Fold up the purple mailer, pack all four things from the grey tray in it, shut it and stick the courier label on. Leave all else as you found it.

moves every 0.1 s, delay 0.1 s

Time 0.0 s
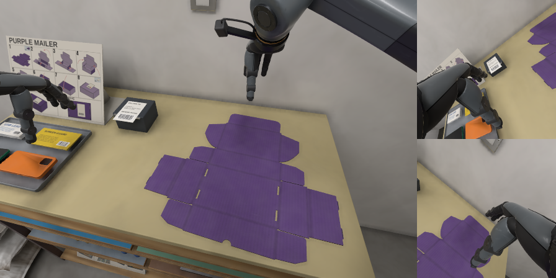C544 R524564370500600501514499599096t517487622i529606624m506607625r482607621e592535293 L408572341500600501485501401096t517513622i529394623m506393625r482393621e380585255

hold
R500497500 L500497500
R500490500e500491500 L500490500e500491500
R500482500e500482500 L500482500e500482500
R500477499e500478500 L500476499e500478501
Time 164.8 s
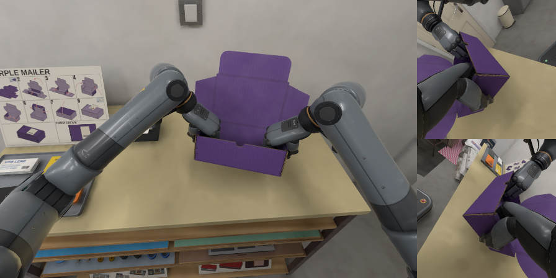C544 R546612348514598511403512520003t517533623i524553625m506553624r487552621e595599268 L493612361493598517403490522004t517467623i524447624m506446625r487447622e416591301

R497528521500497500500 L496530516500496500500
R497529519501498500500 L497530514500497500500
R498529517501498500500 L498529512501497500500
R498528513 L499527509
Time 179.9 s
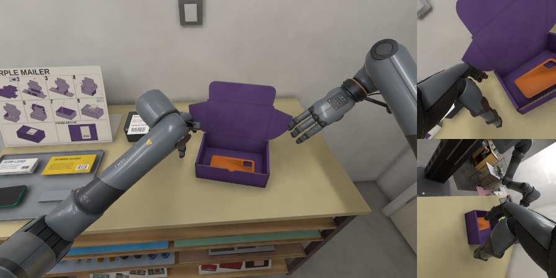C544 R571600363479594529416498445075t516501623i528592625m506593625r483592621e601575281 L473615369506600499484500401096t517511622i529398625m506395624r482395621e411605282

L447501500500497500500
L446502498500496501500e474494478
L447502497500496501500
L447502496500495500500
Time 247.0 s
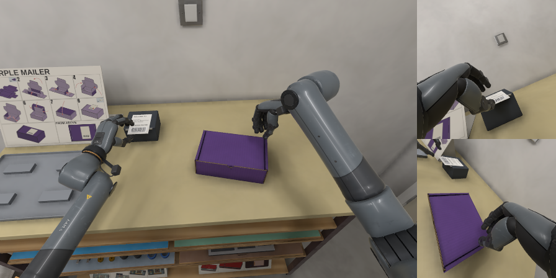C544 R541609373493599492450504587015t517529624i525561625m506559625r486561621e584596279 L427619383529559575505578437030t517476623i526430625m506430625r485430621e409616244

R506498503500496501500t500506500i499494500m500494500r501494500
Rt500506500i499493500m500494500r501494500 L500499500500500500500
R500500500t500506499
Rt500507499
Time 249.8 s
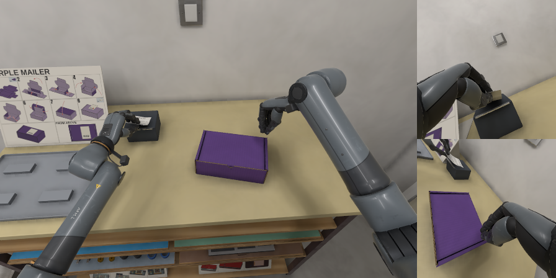C544 R543608374493599491446503584000t517541623i524552625m506551624r487552621e585594281 L432613388529559575505578437000t517461622i524449623m506444623r486440621e412617251

Ri500498499 L534469490500502500500
L546483490500504500500t500496499i500503499
L551493490500504500500r500501500
Rt501503500i500497499 L553498489500505500500
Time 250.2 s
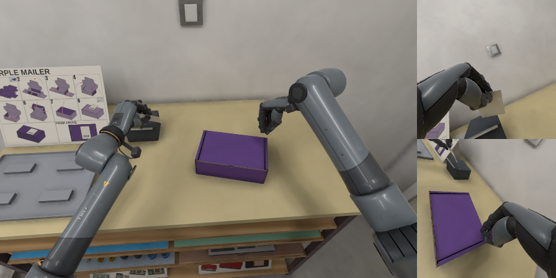C544 R543608374493599491446503584000t516540623i524552624m506551624r487552621e585594280 L449602384532560574502577437000t517462622i524449623m506445624r486441621e414618250

L553500489500505500500
L553499490500504500500m500502499r500501500
L553499490500504500500e528507502
L553500489500505500500e518504504
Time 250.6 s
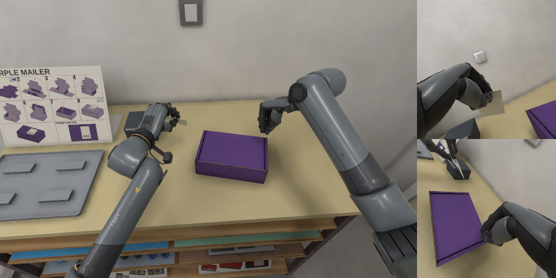C544 R543608374493599491446503584000t517541623i524552625m506551624r487552621e585594280 L476602379537560571498577436000t517462622i524449623m506445624r486442621e431623251

Ri500497499 L552501489500505500500r500501500e511501507
L552500490500505500500t501495499i500504499e508500510
L553500490500505500500t501494498i500505498e507499514
Rt500501499 L552500490500505499500t501492498i500506498m500502499r500501500e506498516
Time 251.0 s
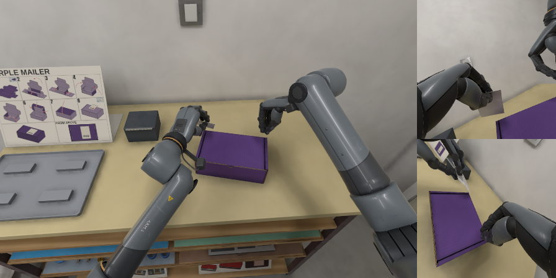C544 R543608374493599491446503584000t517541623i524552625m506551624r487552621e585594281 L496602375541560569494577437000t517462622i524449624m506445624r487443621e435624254

L548500490499504499500e503497519
L544500491499504500500m500503499e501495521
Rt501502499 L535500493500503500500r500501500e500495519
L526500494500503500500i499507498m500504499e500496515
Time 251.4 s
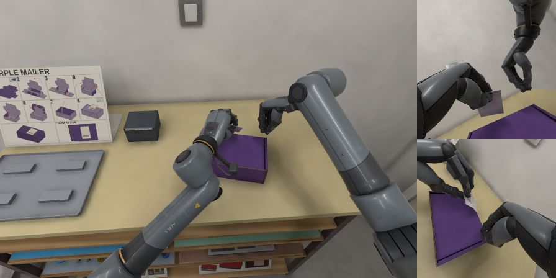C544 R543608374493599491446503584000t516540623i524552624m506551624r487552621e585594280 L517602371545561566490576436000t517461622i524449624m506445624r487444621e437623262

L514500496e499498509
Lt501493498i500506498m500503499r500501500e499499503
Lt501495498i500504498m500502499
Lt501494498
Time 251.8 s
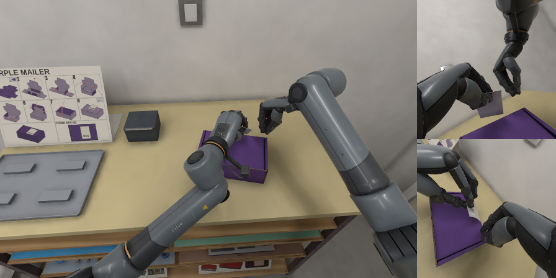C544 R543608374493599491446503584000t517540623i524552624m506551624r487552621e585594280 L523602370546561565489576436000t517462623i524450624m506446624r487445621e437622266

R499500500 L499500500500500499500r500501500
R495503502 L499501501500499497500e501501497
R491505503 L499503500499499494500e502502495
R487506504 L498504500498499492500e502502493
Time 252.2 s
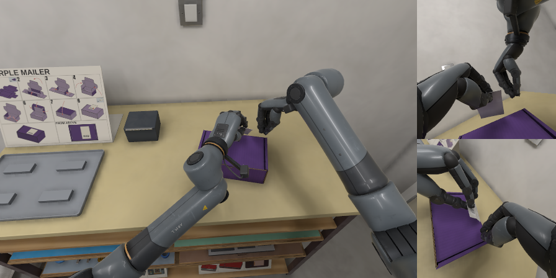C544 R542609375493599491446503584000t517540623i524552624m506551624r487552621e585594281 L522602370548559565492577436000t517462623i524450624m506447624r487446621e437622265

R486507504 L498505500499499490500e502502492
R484508504 L498506499499498490500e502503491
R483509504 L498509497498499491500e502503490
R483509505 L498512493e496502491
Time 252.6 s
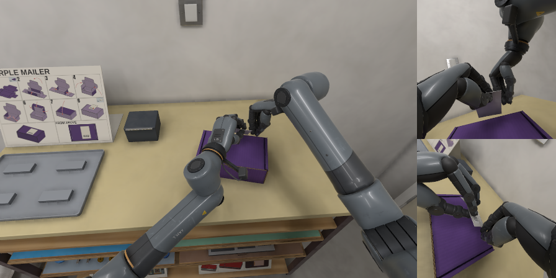C544 R535612377493599491446503584000t517540623i524551624m506551624r487552621e581595282 L522605370554553565504575434000t517462623i524450624m506447624r487446621e438623262

R483509505 L498518489498500499500e489500492
R484508503 L498518488497500500500m500501500r500501500e489500492
R486509501i500496500m500499500r500495500 L497517488496501500500
R489509501 L498516488496502501500i500506498
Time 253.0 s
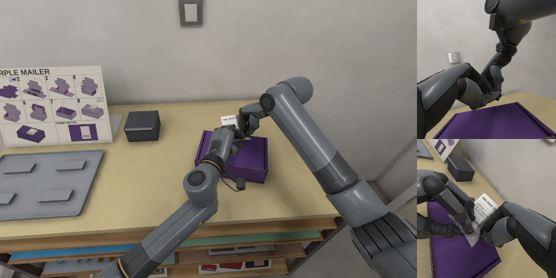C544 R528616378493599491446504584000t517540623i524550624m506550624r487552621e577595284 L521612365556554563506573432000t517463623i524449624m506447624r487446621e435623258

R491508500i500498499r500500499 L499516490496501501500t501494499i500504499
R493509499 L499514493496501501500t501494498r500501500
R495509499i500499499 L499512495i500504498m500502499
R497508500 L499507497498500500500t501493498i500506498
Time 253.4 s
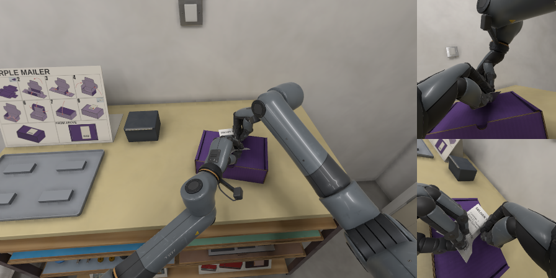C544 R524620378493599491446503584000t517540623i524551624m506550624r487550620e575597284 L520619361556558558504569427000t517462623i524449625m506447624r487447621e433623254

R498507500 Lt501492498
R499506499 Lt501493498r500501500
R500506499 Lm500501500
R500505499t501507498i500495498m500499499
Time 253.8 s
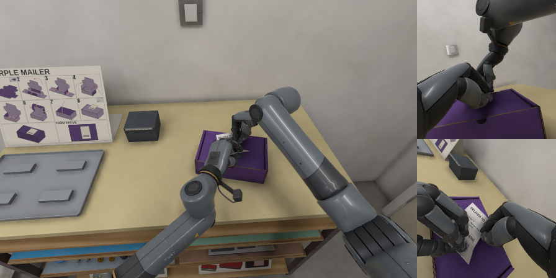C544 R524623378493599491446503584000t517540623i524551624m506550624r487551621e574598283 L520620360556559558504568427000t517462623i524449625m506448623r487448621e432624253

R500505499t503519493i499489496m500496498
Rt505530486i499483492m500492496
Rt505531484i499482491m500492496 Lt501494498i500505498
Lt500498500i500502500
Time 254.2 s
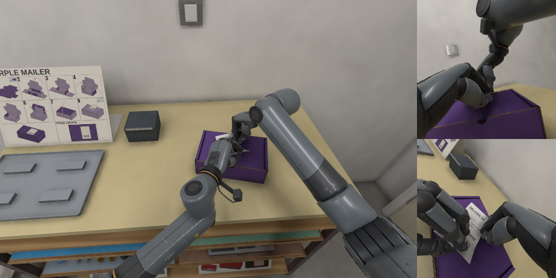C544 R524624378493599492446503584000t516543622i524550624m506549623r487551620e575598283 L520620361556559558504568427000t517462623i524449625m506448624r487448621e433624254

L501499501t500501500i500499500m500499500r500499500
Rt505525487i499485492m500493497 L500498501t500501500i500498500m500498500r500498500
Rt504518491i499489495m500496498 L500498500501500500500t500502499i500496500m500497500r500497500
Rt502510495i499494497m500498499 L500498500t500503500m500497500r500497500
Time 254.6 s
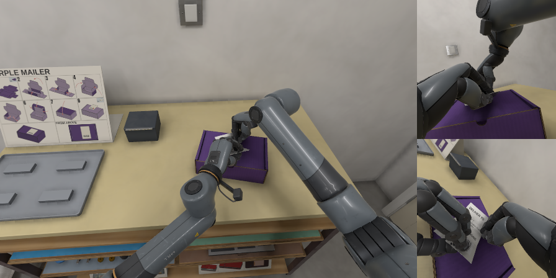C544 R524624378493599492446503584000t515544622i524550624m506549623r487551620e574598283 L520619361556559558504568427001t516464623i524447625m506446624r487446621e433624254

Rt501502498i500498499m500501501 Lt500507500i501493500m500493500r499493500
Rt500497500i500501501m500503502 L500498501t500514501i501487500m500488501r499492499
L500498500t501517500i501486500m500487501r499488500
Ri500501500 L500499498t501516500r499490500
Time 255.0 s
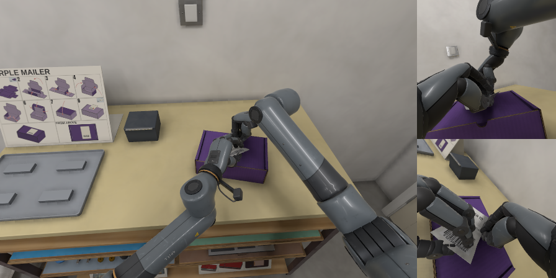C544 R523624378493599492446503584000t516540622i524551625m506549623r487551620e574598283 L520618361556558558504568427025t517476624i525435625m506435624r486437620e432624254

Rt501506498i500497498m500501501 L499500496t501511499r499493501
Rt503519493i499489495m500497499 L498500494e495500497
Rt505530485i499484491m500494497 L498500493t500502500m500499500e495500496
Rt505530485i499484491m500493497 L497500488t500499500r500499500e495500490
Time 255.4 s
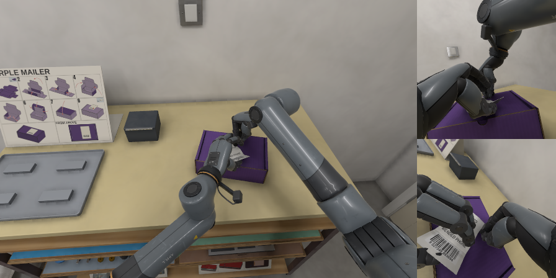C544 R523624378493599492446503584000t515542621i524549624m506549623r487551620e575598283 L519618358556559558504568427040t517486623i526430625m506430625r485430621e431623252

Rr500501501 L495500482t500497501e493500484
Rm500493497 L496501476501501503500t499495501e490499482
L499505474502501506500t499492501e490498483
Rt505523488i499484492m500494497 L503510475503501509500
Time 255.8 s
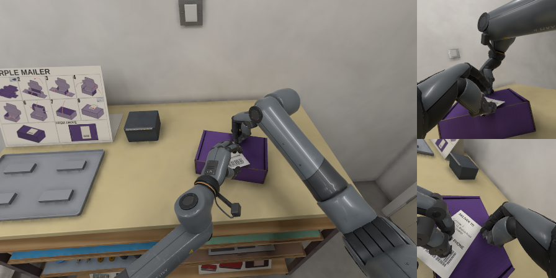C544 R524624378493599492446503584000t515545621i524550624m506549623r487551621e575598283 L518619350555560559501569428036t517482624i526430625m506430625r485430621e428623247

Rt503516492i499489494m500496498 L506514477503501511500
Rt502508496i499493497m500499500 L507520482503502510500
Rt501500499i500498499m500501501 L506526489502502507500
Rt500496501i500500501m500503502 L504528498501501504500
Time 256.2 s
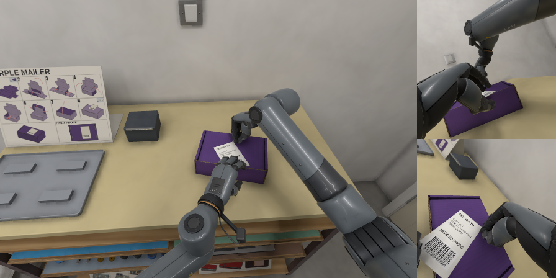C544 R523624378493599492446503584000t516543621i524552624m506549623r487551621e574598283 L520628340546565561489572432031t517477624i526430625m506430625r485430621e426623241

L502527504
L502521509
L501514512r500503500
L501505509
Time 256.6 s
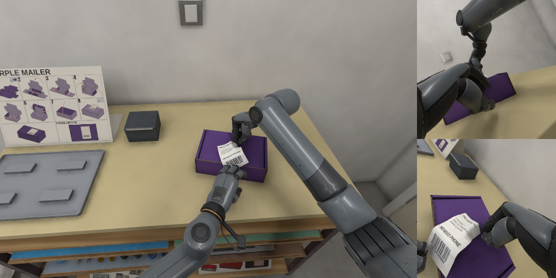C544 R524624378493599492446503584000t516540622i524552625m506550623r487551621e575598283 L521636342545565561488572432031t517477624i526430625m506430625r485429621e426623242

hold
L500500500
Rm500503502
hold
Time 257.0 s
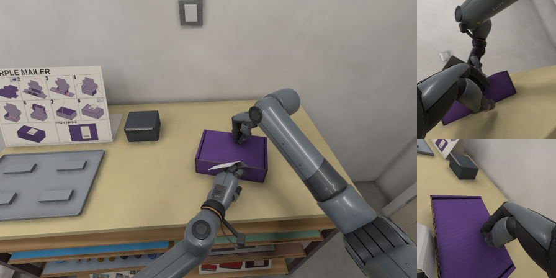C544 R524624378493599492446503584000t516540622i524552625m506550623r487551621e574598283 L521636343546565561488572432031t517477624i526430625m506430625r485430621e427623244

hold
Ri500499500
Ri500499499
hold
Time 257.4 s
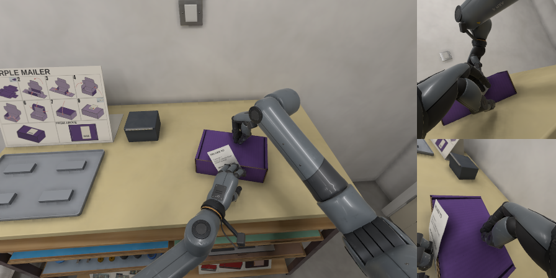C544 R523624378493599492446503584000t516540622i524551625m506549623r487551621e574598283 L521636343546565560488572432031t517477624i526430625m506430625r485430621e427623243

hold
Ri500499500
Ri500498500
Rt499501500m500502502
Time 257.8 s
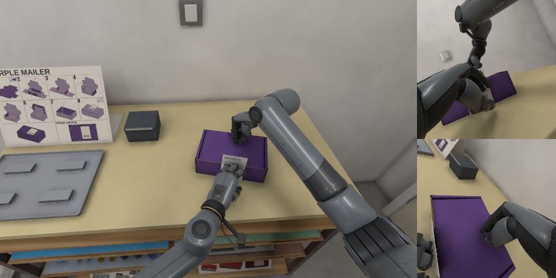C544 R523624378493599492446503584000t516540622i524552625m506549623r487551621e574598283 L521636343546565560488572432031t517477624i526430625m506430625r485430621e427623243

hold
R500503500t499501500i500499500m500503502
R500497500t499496500i500504500m500508502r500505500
R500489500499501500500t499488501i501512501m500512502r499512501 L501501500
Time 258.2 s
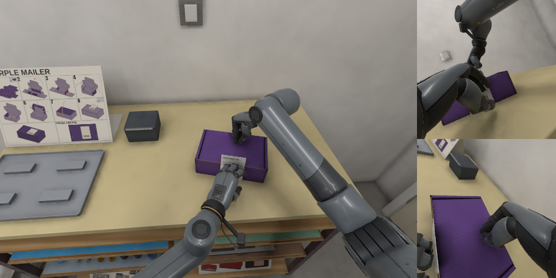C544 R523624378493599492446503584000t515540622i524551625m506549624r487551621e574598283 L521636343546565560488572432031t517477624i526430625m506430625r485430621e427623243

R500480498500503501500t499484501i501513500m500514501r499514500 L500501500
R499476495500506501500t500487501i501515500m500513500r499510500
R499482492500511501500t501493500i501511499m500510500r499508500 L500500499
R497489490500515502500t501498500i501506500 L500501500
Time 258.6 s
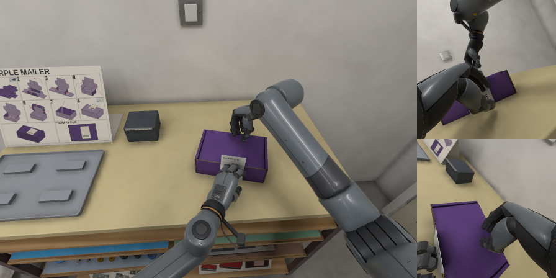C544 R523615377491599492452503588025t515524623i525565626m506566625r486565621e575597283 L521637343546565560488572432031t517477624i526430625m506430625r485430621e427623243

R496494488500517503500t501500500i500502499m500502500 L500501500
R496493488500517503500 L500501500
R497493488500516502500
R496493488500516502500t501501500m500499499
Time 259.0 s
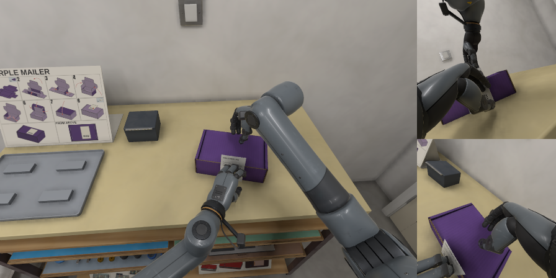C544 R521612371485599496479501598029t516524623i525569625m506570625r485569621e574603278 L521637343546565560488572432031t517477624i526430625m506430625r485430621e427623243

R496493488500517502500
R496493488500517502500 L500501500
R496493488500516502500
R496494487500515502500
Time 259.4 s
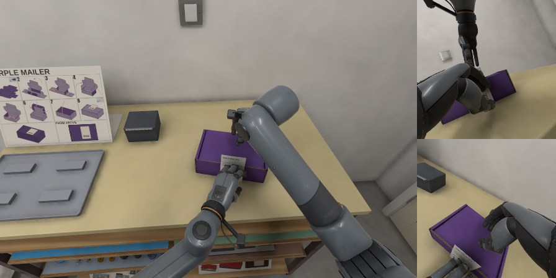C544 R520609366481598500502500600028t516525623i526569625m506569624r485569621e572606275 L521637343546565560488572432031t517477624i526430625m506430625r485430621e427623243

R495499481500512502500e498508490 L500500499
R495504475500507501500 L500501499
R496505477500503500500
R497505483
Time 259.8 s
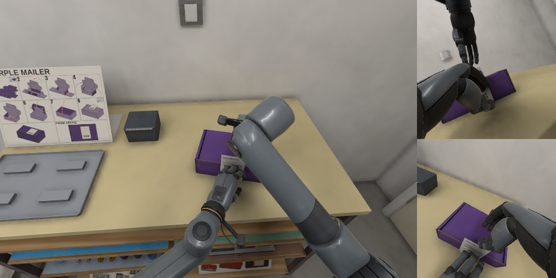C544 R518609358479598504517500599028t516525623i526569625m506569624r485569621e570610271 L521638343546565560488572432031t517477624i526430625m506430625r485430621e426623243

R498504491
hold
hold
hold
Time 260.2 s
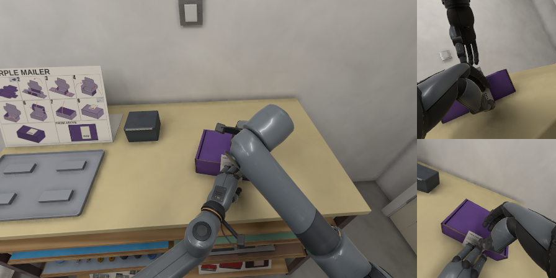C544 R517610354479598504517500598028t516525623i526569625m506569624r485569621e571612267 L521638343546565560488572432031t517477624i526430625m506430625r485430621e426623243

R500506499
R500513498
R500516497
R500516497t500502500i500498500m500498500r500496500
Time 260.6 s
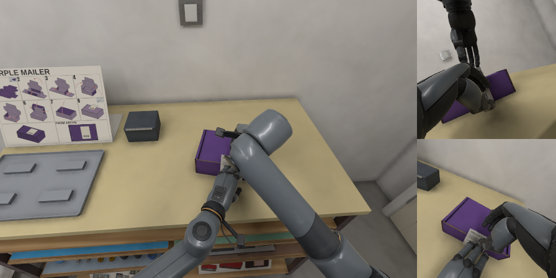C544 R517614354479598504517500599028t516525623i526569625m506569624r485569621e571613266 L521638343546565560488572432031t517477624i526430625m506430625r485430621e426623243

R500516498t500504500i500496500m500496500r501494500
R500513498i500496500m500496500
R501509498499501499500t500502500i500495500m500496500r501494500
Rt499500501i500495500m500496500r501494500
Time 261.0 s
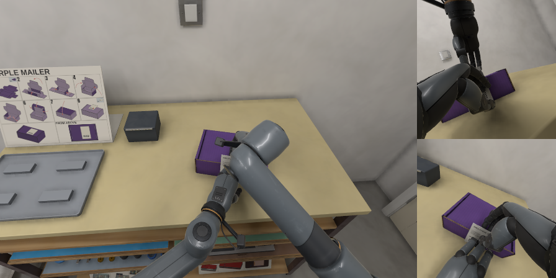C544 R517619353479598504518500598016t518532622i525564625m506564624r486563621e571615262 L521638342546566560488572431029t517477624i526430625m506432624r485430621e426623243

R501502499500500500500t498499501i500495500m500496500r501494500 Lm500497501
Rt498499501i500495500m500495500r501494499 Lm500496501
Rt498500501i500495500m500495500r501494499
Rt498501501i500495500m500495500r500495500 Lm500496500
